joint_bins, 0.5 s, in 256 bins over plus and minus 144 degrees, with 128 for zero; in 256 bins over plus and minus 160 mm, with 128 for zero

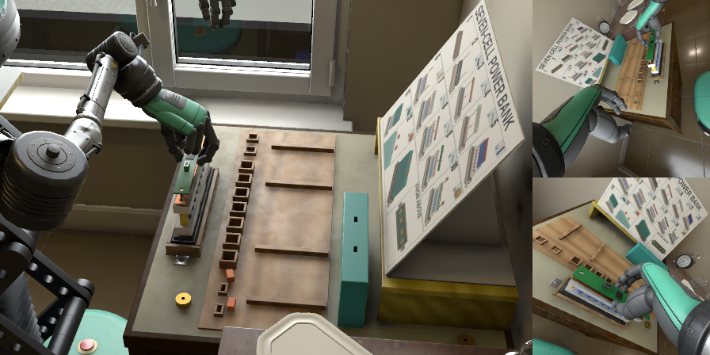R joints 68 24 -92 119 25 -94 93, 386 29 929, 4 -1 -100, 100 0 4, 22, tips 15 28 124, 24 65 126, 7 65 126, -10 43 56, -22 41 51. L joints -22 65 33 117 95 -76 -39, 372 360 1023, 0 0 -100, -62 78 0, 28, tips 15 -25 125, 24 -68 126, 6 -68 126, -10 -40 66, -22 -39 60. Torso joints 326. Base. Camera 626 -1024 1714, -8 79 -61, 99 11 0

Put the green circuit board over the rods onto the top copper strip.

128 127 128 127 128 128 128 20 128 128 128 128 128 128 128 128 128 128 128 128 128 128 128 128 128 128 128 128 128 128 74 128 128 128 128 128 128 128 128 128 128 128 128 128 128 128 128 128 128 128
